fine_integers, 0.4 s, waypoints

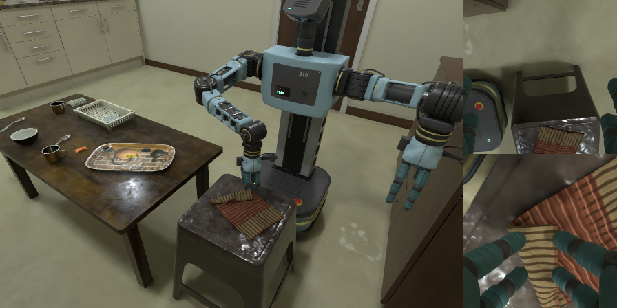R 455 7 46, 0 0 -100, 75 66 0, 22, tips 18 -19 131, 19 19 131, -19 19 131, -19 -19 131. L 489 446 277, 0 0 -100, 100 -9 0, 112, tips 19 66 131, 19 -66 131, -19 -66 131, -19 66 131. Camera 1128 350 705, -69 -44 -57, -54 84 1
45536,653,4580,13015,28547,14,2190,1841,-1922,13115,1857,1888,13116,-1857,1881,13091,-1857,-1900,13125,48943,44627,27695,23135,21238,21,11170,1857,6610,13105,1857,-6604,13106,-1857,-6605,13106,-1857,6613,13102

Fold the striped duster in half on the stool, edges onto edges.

46964,-317,-824,12374,28851,-41,2238,1843,-1925,13147,1857,1931,13151,-1857,1939,13128,-1857,-1939,13136,48947,44615,27702,23141,21241,31,11170,1857,6610,13105,1857,-6604,13106,-1857,-6605,13106,-1857,6613,13102
